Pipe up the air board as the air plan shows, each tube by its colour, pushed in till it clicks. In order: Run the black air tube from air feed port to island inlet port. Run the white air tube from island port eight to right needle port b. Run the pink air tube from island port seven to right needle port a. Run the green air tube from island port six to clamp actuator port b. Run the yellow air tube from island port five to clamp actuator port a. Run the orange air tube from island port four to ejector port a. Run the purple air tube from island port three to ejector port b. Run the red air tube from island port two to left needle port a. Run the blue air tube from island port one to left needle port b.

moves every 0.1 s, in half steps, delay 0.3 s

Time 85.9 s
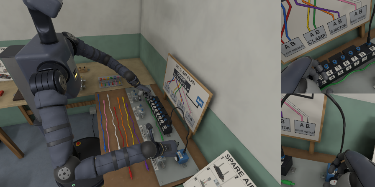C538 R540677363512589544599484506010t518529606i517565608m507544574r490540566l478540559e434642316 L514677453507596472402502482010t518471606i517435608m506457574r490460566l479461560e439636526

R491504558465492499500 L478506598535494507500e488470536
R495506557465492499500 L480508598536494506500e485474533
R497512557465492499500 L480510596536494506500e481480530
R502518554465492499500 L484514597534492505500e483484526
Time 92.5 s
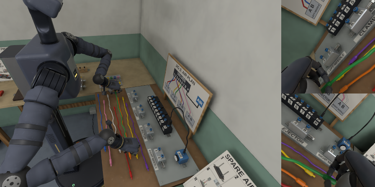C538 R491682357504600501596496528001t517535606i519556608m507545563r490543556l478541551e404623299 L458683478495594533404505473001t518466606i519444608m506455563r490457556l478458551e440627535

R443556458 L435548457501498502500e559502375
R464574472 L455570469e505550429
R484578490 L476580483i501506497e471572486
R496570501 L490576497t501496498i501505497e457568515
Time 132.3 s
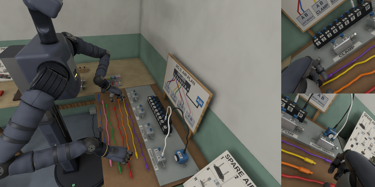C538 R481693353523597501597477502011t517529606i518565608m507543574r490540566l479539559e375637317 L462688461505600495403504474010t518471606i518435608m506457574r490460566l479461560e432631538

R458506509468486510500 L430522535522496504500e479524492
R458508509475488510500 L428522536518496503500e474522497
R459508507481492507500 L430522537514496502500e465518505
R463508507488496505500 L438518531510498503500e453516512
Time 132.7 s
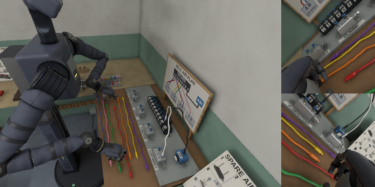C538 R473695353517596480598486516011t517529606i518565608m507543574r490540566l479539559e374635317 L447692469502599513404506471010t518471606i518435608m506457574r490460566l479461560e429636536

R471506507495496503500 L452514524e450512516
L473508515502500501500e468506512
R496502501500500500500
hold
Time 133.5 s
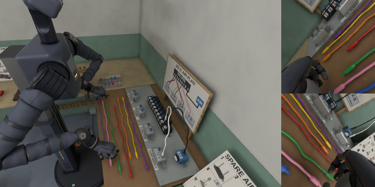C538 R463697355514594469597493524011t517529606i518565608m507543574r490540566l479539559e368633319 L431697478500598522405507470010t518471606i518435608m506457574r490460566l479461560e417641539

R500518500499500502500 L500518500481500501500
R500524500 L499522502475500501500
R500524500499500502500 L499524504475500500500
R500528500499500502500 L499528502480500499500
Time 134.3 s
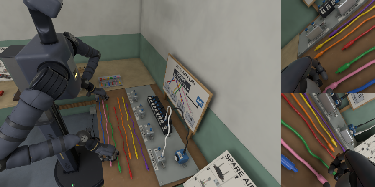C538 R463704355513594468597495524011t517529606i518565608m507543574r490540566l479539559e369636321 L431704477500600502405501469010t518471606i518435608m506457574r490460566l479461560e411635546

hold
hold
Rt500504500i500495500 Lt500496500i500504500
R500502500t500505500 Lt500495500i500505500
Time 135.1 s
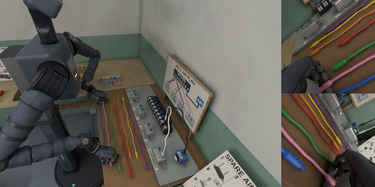C538 R463708355513594468597495524005t517532606i518561608m507543574r490540566l479539559e369638323 L430708477500600500405500470005t517468606i518438608m506457574r490460566l479461560e411635546

Rt500500499i500499499 Lt500497500i501505500
Rt500502498i500497498m500500498r500500498l500501499 Lt500500499i500501499
Rt501504497i501495497m500500497r500500497l501500497 Lt500497499i500504498m500500499r500500499l500500499
Rt501502499i501497498m500500497r500500497l501501497 Lt501494497i501506496m500500497r500500497l500500497
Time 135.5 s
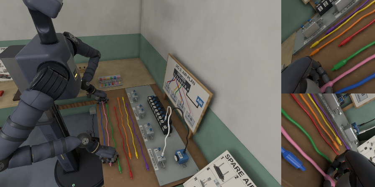C538 R463708355513594468597495524002t517534606i519557608m507543574r490540566l479539559e369638323 L431708477500600500405500470001t517466607i519443608m506457574r490460566l479461560e411635546

Rt500499500i500499499m500500497r500500497 Lt501493497i501507496l501500497
Rm500500497r500500497l500500498 Lm500500497r500500497
Rt500501500i500497500m500500497l500500498 Lm500500497r500500497l501499497
Rr500501498l500501498 Lm500500497r500500497
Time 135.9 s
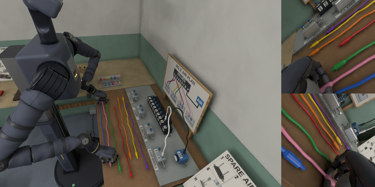C538 R463708355513594468597495524001t518534605i519557607m507543570r490540563l479540556e369638323 L431708477500600500405500470001t517466606i519444608m506457572r490460564l479461558e411635546

Lm500500497r500500497l500500498
R500496500t500502499 L502496501i501507497m500500497r500500497l500500498
R502478501 L504478501
R510458503l500500501 L508458502i501506497m500500497r499499498l500499498
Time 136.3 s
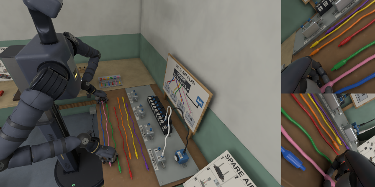C538 R463708355513594468597495524001t518534606i519556608m507543567r490540560l479540554e369638323 L431708477500600500405500470001t518466606i519444608m506457569r491460561l479460555e411635546

R530446510501500498500m500500501 L527446507501500496500t500494498
R555448519501500496500r500500501 L550444514502500492500m500499498l500499499e516466517
R580462528502498494500i501497498 L567456522502500492500r500499499l500499499e520458520
R593480531503498490500 L576470527503502490500m500499499e515458521
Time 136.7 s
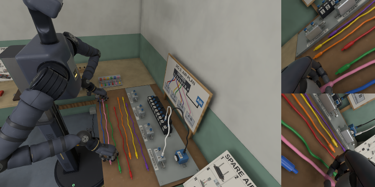C538 R463704355513594468597495524001t518534606i518557608m507543567r490541560l479541554e369636322 L431704478500600500405500470000t518466606i519444608m506456565r490460558l479460552e411633547

R596492534503498490500 L579480530504502486500t501495498r500498499l500499499e510464517
R596496534503498490500 L577484529504504485500e507470514
R596500534503498488500 L577486529504504485500e507472512
R594504534503498488500t500502499i500496498m500501499r500501499l501500499 L579492530504502485500e510476509
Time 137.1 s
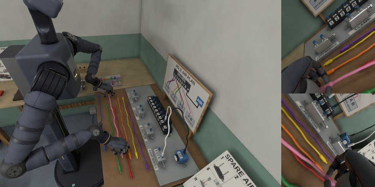C538 R479696360518594469596490524001t518534606i519556608m507543568r490541560l478541555e382645322 L445694482506600502405507471001t517466607i519444608m506455563r490459557l478459551e414625551

R592506533503498490500t500503499m500501498r500501498 L581498528503502488500
R587512532502498492500m500501498l500500498 L580508528502502492500
R566526524t500504498i501495497m500500497r499501498 L562524523
R541538515r499501498l500501498 L541538515
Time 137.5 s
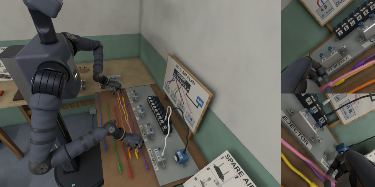C538 R500696368525593471595482525001t518534606i519556608m507544568r490541560l478541554e399656329 L462691489517598505405518473001t518466607i519444608m506455563r490458556l478458551e416619554

R521540506i501494497m500500498r500501498 L521540508
R510534503 L510534503e511512491
R502520501t500504499i501495498 L502518501
Rt500502499i501496498m500500501
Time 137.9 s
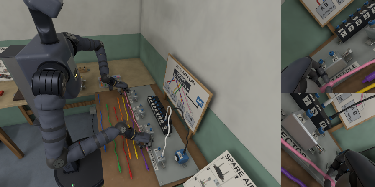C538 R516702374528592472594479526001t518534606i519556608m507544564r490543557l478541552e411661337 L477698494521598506406521474001t518466607i519444608m506455563r490458556l478458551e419619553

R498502499m500500502r500499502l500499502
Rm500500503 L500500500
Rr500499502
R500504500
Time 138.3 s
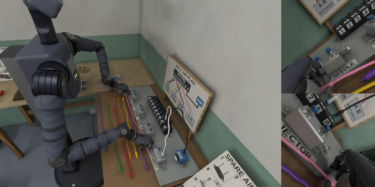C538 R516705374528592472594479526001t517534606i519556608m507545564r490543557l478542552e411662339 L477701494521598506406522474001t518466607i519444608m506455563r490458556l478458551e420620552

R500508500498500499500m500499501r500500501l501500501
R500508500488502497500t500501500
R500508500479504494500i500497499m499500501r500500501l501499501
R500508500475506493500m499500502r500499501l500499501e498510531
R500508500472508495500r500499502
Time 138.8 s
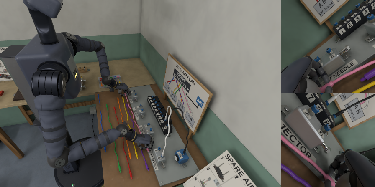C538 R516706374529592472594479526001t517534606i519556608m507544567r490542559l478541554e411662339 L477701494521598506406522474001t518466607i519444608m506455563r490458556l478458551e420620552

R500508500472506495500l500500501
R500508500474506495500m500500501
R501508498485504496500l500500501
R501508498494502498500m500500502r500500501
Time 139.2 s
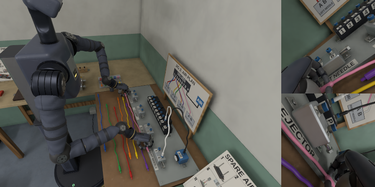C538 R516705374532584456594478526001t517534606i519557608m506544569r490541561l479540555e411664345 L477701494521598506406522474001t518466607i519444608m506455563r490458556l478458551e420620552

Rt501501500i500497499
Rl501500501
R500506500t501502500 L501500502
R499504512t501504499i501494498m500500498r500500499l500500499 L502498515
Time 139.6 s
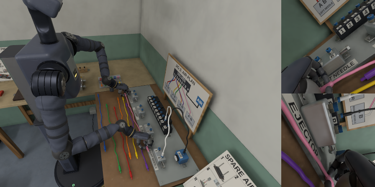C538 R517705374533577446594478526001t517534606i519557608m506543570r490541562l478540556e411665349 L477701494521598506406522474001t518466607i519444608m506455563r490458556l478458551e420620552

R495498528t501505498m500500497r500500497l500500498 L502498532
R477482537503500503500m500500497 L501498544
R462464541506498502500m500500497r500500497l501501498 L497498551
R452456539506498502500t501503499i501496498m500500497l501501498 L495498550
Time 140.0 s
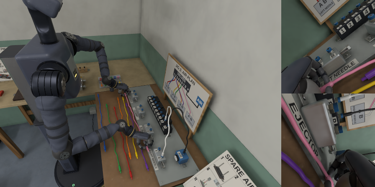C538 R517705375533577446594478526001t517534606i518557608m506543570r490541562l479540556e411666350 L477701496521598506406522474001t518466607i519444608m506455563r490458556l478458551e419619553

R455460536508498502500m500501498r499501498l500501499 L494502546e477476517
R470480533m500501500r499501499 L499508541
R488500530504500501500t501504498i501495497 L505516535
R501516519i501496497 L508524523
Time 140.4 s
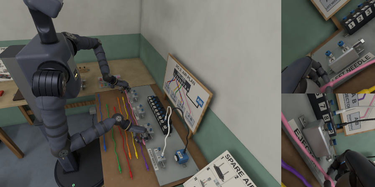C538 R509699383533579449594478526001t517534607i519556608m506543566r491541559l479540554e406666353 L477700506521598506406522474001t518466607i519444608m506455563r490458556l478458551e413615557

R504522507t500503499i500497498r500500501 L508524508
R504516501m500500501 L504514499
Rm500500502r500500501l501499501 L501504498
Rr500500501
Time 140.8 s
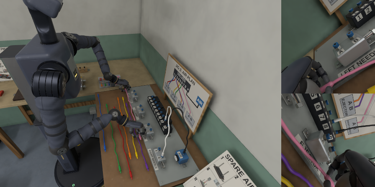C538 R505697389532581452594478526001t518534607i519556608m506544566r490542558l478541553e404667356 L477703513521598506406522474001t518466607i519444608m506455563r490458556l478458551e410613558

hold
Li501504498
L500506500t500496498m500500501r500500501l500500501
L502510501502498501500t500497498i501503498m500500502r500500502l501501502
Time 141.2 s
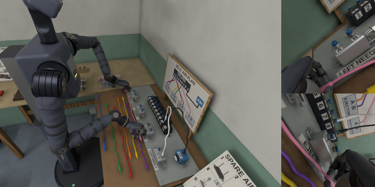C538 R506700389532581452594478526002t517534607i518556608m506544567r490541559l479540554e404667357 L478705513521598506406522474001t518466606i519444608m506455563r490458556l478458551e411614558

L502512501515496504500t500498499i500503499m500501503r500501502l501501502
L502510501529494508500i500503499m500501503r500501503l501501502
L502508499535492509500t500499501m500501503l500501502
L502508499537492510500m500500503r500500502l500501502e550526468
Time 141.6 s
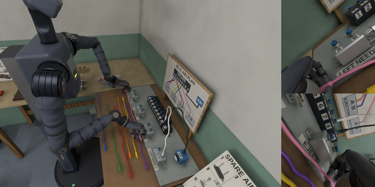C538 R506700389532581452594478526002t517534607i518556608m506544567r490541560l479540554e404667357 L478706513521598506406522474001t517465605i519444608m506455564r490458557l478458552e411614558

L500508500536492512500i500503500r500500502l500501502e551526464
L500508500536490512500m500500502e548530461
L500508500537490510500t501499500l501500501e546530459
L499508502537492510500r500500501l501500501
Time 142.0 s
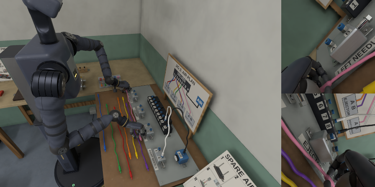C538 R506700389532581452594478526002t517534607i518556608m506544567r490541560l479540554e404667357 L478706514515594529406522474000t517465605i519444608m506457568r490459560l478460554e419619553

L499508502536492512500m500500501
L499508502534492511500i500502500l500500501
L499508502523494508500
L499508504
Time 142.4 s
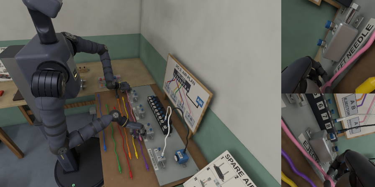C538 R506700389532581452594478526002t517534607i518556608m506544567r490541560l479540554e404667357 L478705514506584553406523474001t517466606i519444608m507457570r490459562l479460556e429624545

Lm500500501r500501501
hold
Rt501504498i501496498m500500501r500500501l500500501 Lt501497499i501504499
R500496500t501507497i501493497 L499504504t502491496i502510496m500500499r500500499
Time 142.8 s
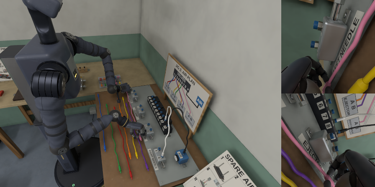C538 R506700389532581452594478526002t517534607i518556608m506544567r490541560l479540554e404667357 L478705514499575566406522474001t517466606i518443608m507457570r490459562l479460557e433628539

R502492501502500501500t501510495i502490495m500500498r500501498l500501499 L499500504t502484491i503516491m500500498r500499498l500499498
R502490501508500502500m500500497l500501498 L499490504494500498500t503480488i504519487m500500497r500500497
R500488500515500504500m500500497r500501497 L499478504486500496500m500500497r500500497l501499498
R499484498523500506500m500501497r500501498l500501498e505496481 L502462499477500494500i504519487m500500497r500500497l500499498
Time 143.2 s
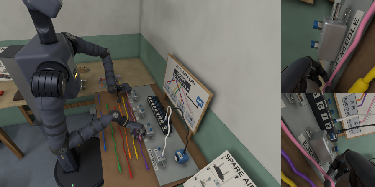C538 R506699389532581452594478526001t518534606i519556608m506544568r490541561l478540555e404667357 L478705514499575566406522474001t517466606i519443608m507457571r490460563l479460557e433628539

R501480498529502508500r500501498l500501498 L505454491471502492500m500500497l500499498
R501478496533502509500 L513452481467502491500m500500497r500499498l500500498e480460534
R503476495535502509500 L519456474465502491500m500499498r499499498l500499498e484464527
R505476491535502509500 L526454466465502491500e488470522
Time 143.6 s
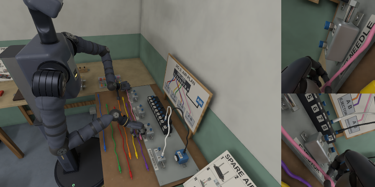C538 R506697390530586458595478524001t518534606i519556608m506544565r490542558l478541553e404667354 L478702514500580561406522472000t517465606i519444608m507457567r490459560l479459555e430624544

R508474488535504509500 L529452456465504491500e491476516
R512472480535506507500 L538448444465506491500m500499499r500499499l500500499e502480509
R515470475533510507500 L544448437467506493500e510484501
R516474473530518504500 L544454437469508494500e516486496
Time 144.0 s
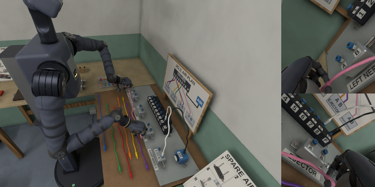C538 R506692389523596483597480517001t517534606i519556608m506545563r490543556l478542551e406665350 L482691508508593536408521468000t517465605i519444608m507456564r490458557l478458552e426617550

R515480477526524503500 L543464441472510495500
R512484480523528500500 L538474450474510495500
R511484482521530498500 L535482456474510495500
R509488488521530498500 L532488457474510495500
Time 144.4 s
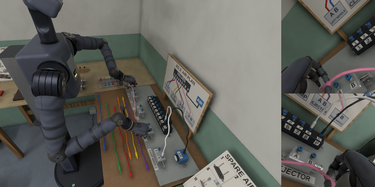C538 R509686385518598506598482504001t517535606i519556608m506545563r490543556l478542551e407664346 L491681494515598512407518467000t517465605i519444608m507455563r490458556l478458551e428613551

R508490492521530498500e493506525 L531490455474510495500
R508490494520528495500e497502512 L532490451474508495500
R509490496520528495500e497500505 L534494445476508498500
R511488489520530495500e499500504 L539494446476510498500
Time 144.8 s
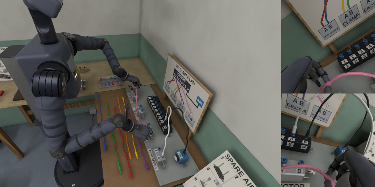C538 R512683382521596519597483480001t517535606i519556608m506545563r490543556l478542551e406667353 L499676483518598492405516471000t517464605i519444608m507455563r490458556l478458551e430613550

R515488477519532493500e502500501 L543494449478510498500
R518486465515532492500e505500495 L548494453482510497500
R519486460512532493500e510500492 L552494452482510497500
R520488466515532492500e509500496 L548496453480508499500
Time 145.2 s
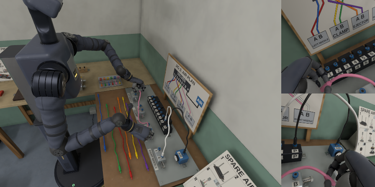C538 R514680381529592528589485457001t517535606i519556608m506545563r490543556l478542551e405667355 L507674471520594474404513475000t517464605i519444608m507455563r490458556l478458551e434614547

R518490478518530488500e506500502 L542500453478508498500
R516492486518528486500e501500504 L538500459473506499500
R513492489518528486500e500500506 L535502462473506499500
R513494489517528484500e499502510 L533502461473506499500
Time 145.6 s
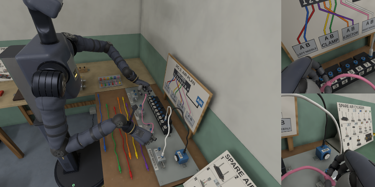C538 R519678374541586530575486435001t517535606i519556608m506545563r490543556l478542551e406667354 L518673460518589459403511480000t516464605i519444608m507455563r490458556l478458551e440616541

R516496488517526484500e501502513 L531502461473506499500t504481490r500499500
R517498490517526482500e503504513 L531502461473508501500
R519498491515528481500e506504516 L533502461473508501500
R519500493515528481500e507504521 L533502463475506501500
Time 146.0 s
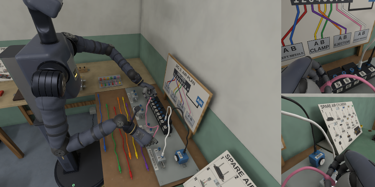C538 R523675371556577531558489419001t517535606i519556608m506545563r490543556l478542551e407667355 L526673451516580442402508484000t516464605i519444608m507455563r490458556l478458551e444619536

R521502493513528481500e509502519 L533502461475506501500
R522502494514526479500e512502518 L534502457473506501500
R522504494515524477500e513502514 L537502454471506500500
R521512493512520478500e512502503 L542504451473506501500
